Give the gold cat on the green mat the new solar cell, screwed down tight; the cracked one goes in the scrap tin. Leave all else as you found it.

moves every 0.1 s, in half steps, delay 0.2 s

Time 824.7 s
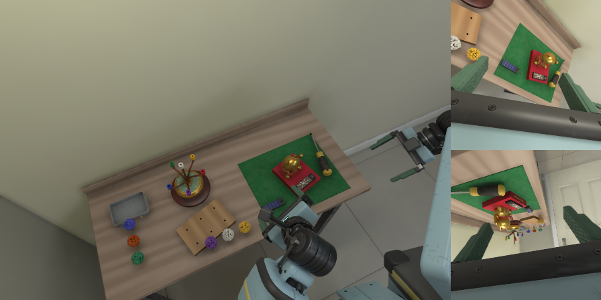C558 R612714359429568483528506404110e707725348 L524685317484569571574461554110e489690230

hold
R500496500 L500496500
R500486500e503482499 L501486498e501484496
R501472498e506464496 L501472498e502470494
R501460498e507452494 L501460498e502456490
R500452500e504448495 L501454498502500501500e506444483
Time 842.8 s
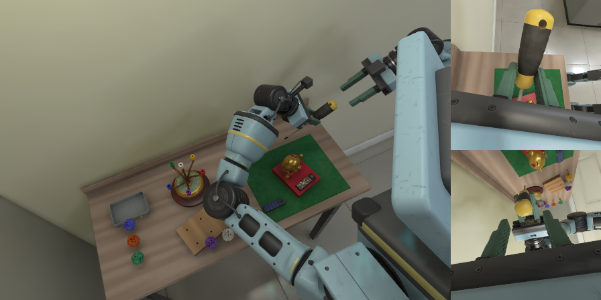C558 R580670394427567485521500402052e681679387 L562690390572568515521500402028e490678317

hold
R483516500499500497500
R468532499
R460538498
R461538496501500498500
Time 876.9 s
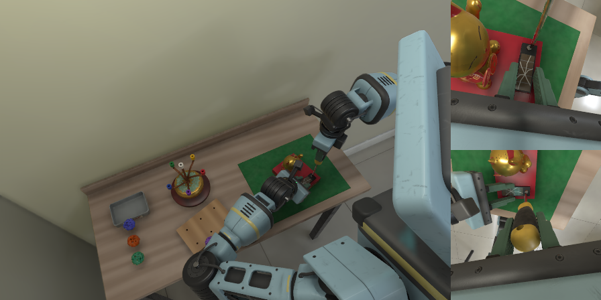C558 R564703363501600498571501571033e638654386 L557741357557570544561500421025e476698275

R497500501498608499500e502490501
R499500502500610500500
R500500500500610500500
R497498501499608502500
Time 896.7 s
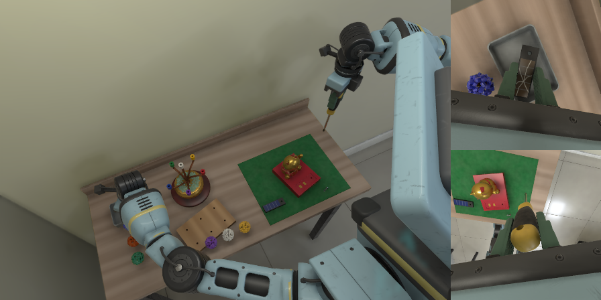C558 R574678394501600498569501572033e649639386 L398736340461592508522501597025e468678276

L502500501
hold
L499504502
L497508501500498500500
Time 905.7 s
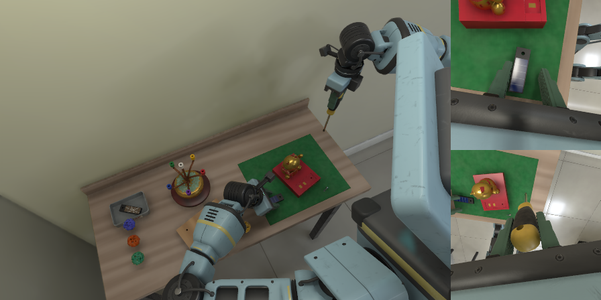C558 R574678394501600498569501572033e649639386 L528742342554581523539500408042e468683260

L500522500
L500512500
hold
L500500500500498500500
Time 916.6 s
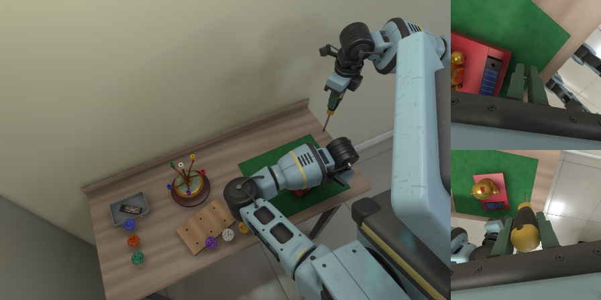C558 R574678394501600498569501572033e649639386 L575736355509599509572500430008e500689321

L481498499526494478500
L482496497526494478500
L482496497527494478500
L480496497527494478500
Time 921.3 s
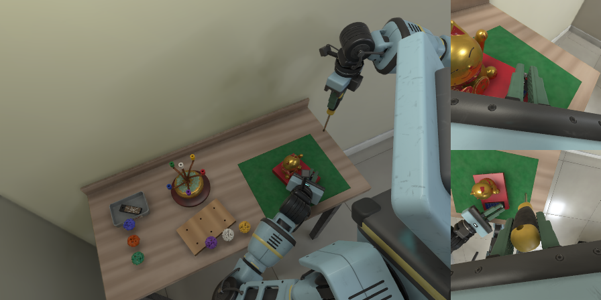C558 R574678394501600498569501572033e649639386 L565736365548542577584503446008e492722263

hold
hold
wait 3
L501498496500498500500e509508493
Le512514490
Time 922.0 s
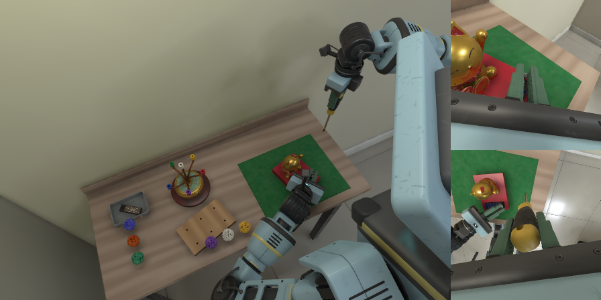C558 R574678394501600498569501572033e649639386 L565736365548543577584503446008e491722264

L501504498
L498508499e509508493
L498510499
L500500500e496496505
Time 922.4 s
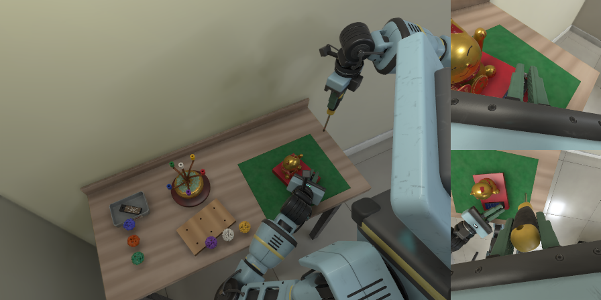C558 R574678394501600498569501572033e649639386 L566736365547542577584503447008e493723262

hold
hold
hold
R500500500
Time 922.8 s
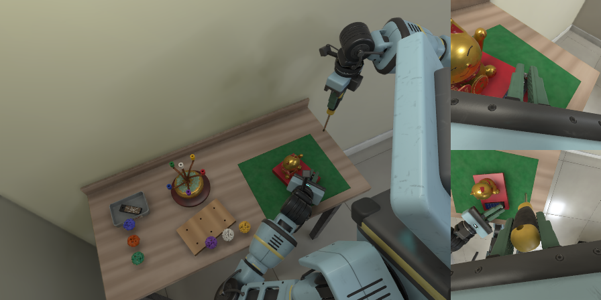C558 R574678394501600498569501572033e649639386 L565736365547543577585503447008e493723262

hold
hold
L497500501
hold
L497502501
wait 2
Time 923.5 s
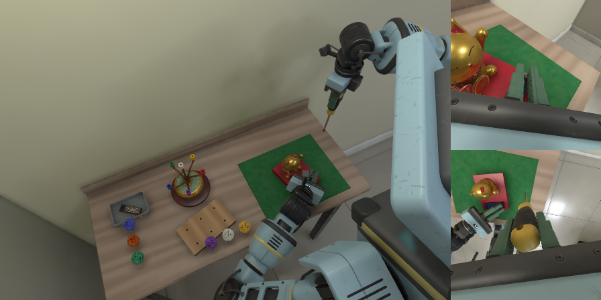C558 R574678394501600498569501572033e649639386 L565736365547543577585503447008e493723262

hold
L501502498
L501506498
L499508497
L499508497e507506494
L499510497e510510491
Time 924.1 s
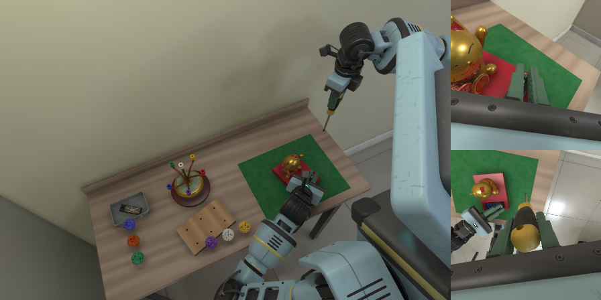C558 R574678394501600498569501572033e649639386 L565737365547543577585503447008e493723262

L499512497e511510489
Le509506493
L500500500e496496505
Le493494508
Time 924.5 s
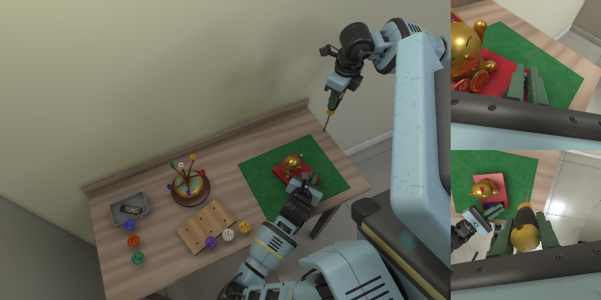C558 R574678394501600498569501572033e649639386 L565738365547542577585503447008e495725260

hold
hold
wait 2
R500500500 L498500499500500500511
hold
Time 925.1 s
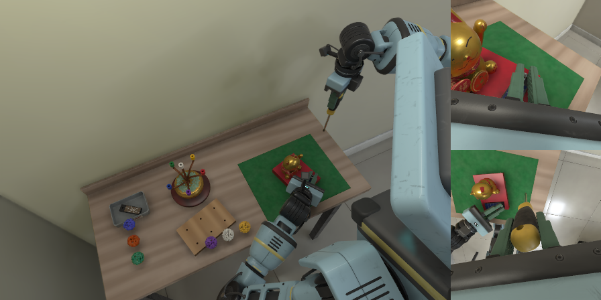C558 R574678394501600498569501572033e649639386 L565738365547543577585503447008e494725261

hold
hold
R498504493500496500500 L496490494497502501500
R494510481500488500500 L487474482495504502500
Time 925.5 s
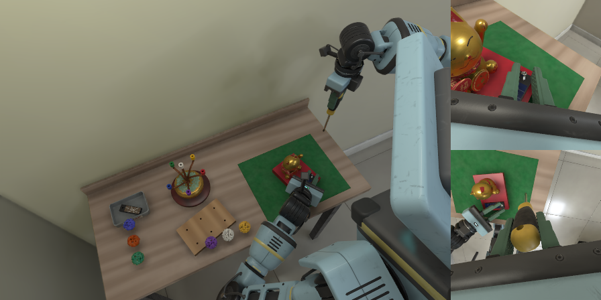C558 R574678394501600498569501572033e649639386 L565738364547543577585503447019e494724260

R488518465500478500500 L481470478492508505518
R484524451500470500500 L476482478486516510500
R483528444500468500500 L473494481480522514500
R482530442500466500500 L472500483477524517500
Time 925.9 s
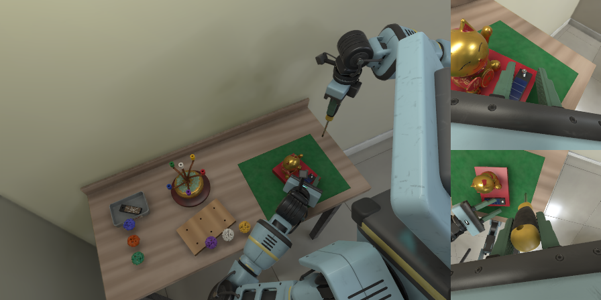C558 R572681389501600498560500580033e648640387 L562734361549548573582503442037e489720261

R482532442500464500500 L474504484477524517500
R483530442500464500500 L474504484478524517500
R483530444500466500500 L477502487481522516500
R483532444500466500500 L483500489487518512500
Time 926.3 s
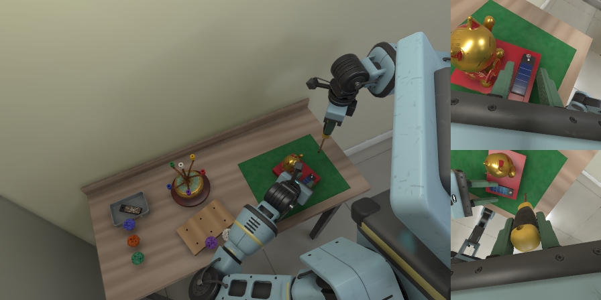C558 R569687376501600499537500593033e644644386 L556734357554565554570501428037e479707267

R484532451498470499500 L488502491493512508500
R489530466498478499500
R494524481500488500500
R497512490
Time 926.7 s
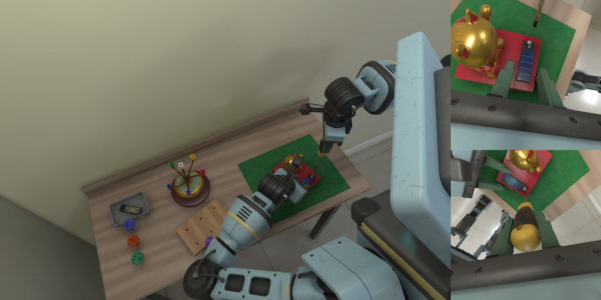C558 R565694365502600499514501599033e639648386 L552734355554573542561500421037e476701271

R499502497
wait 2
R501502503 L502500501
R501506503 L504504501
R500508504 L505508504
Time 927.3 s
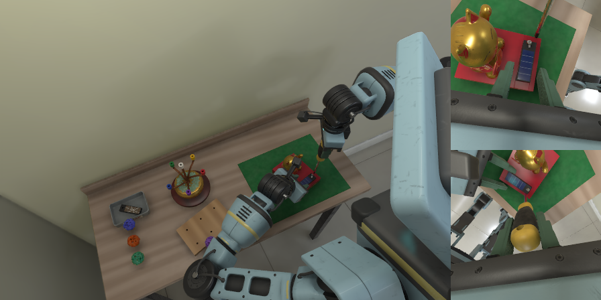C558 R564697363502600499510501599033e637649385 L552734355554573542561500421037e476701272

R500508504 L505510504
R500510504 L506510502
R499510504 L506510502
R499510504 L504510501
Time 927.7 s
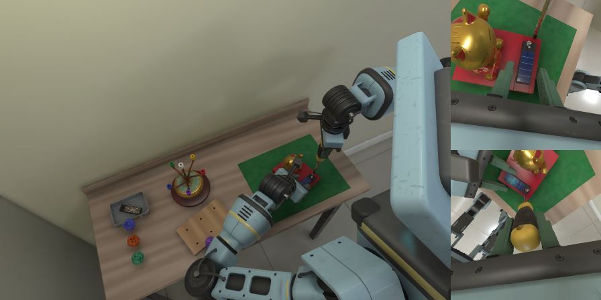C558 R565698364502600499510501599033e638650386 L553735355554573542561501421037e477702272

R501510503 L502512501
R502510501502500501500 L502512501
R500510500 L502510501
R500510500 L502510501
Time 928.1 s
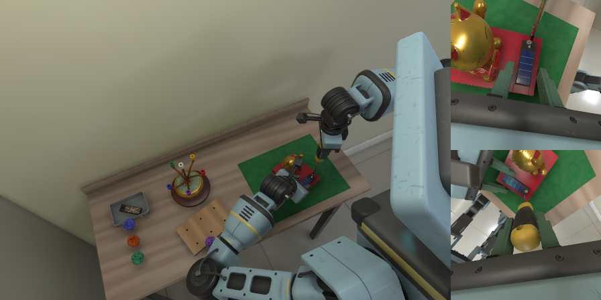C558 R565701365502600499510501599033e638652386 L554738356554573542561500421037e478703273

R500510500 L500512500
R500510500 L500510500
R500508500
R500500500 L500500500
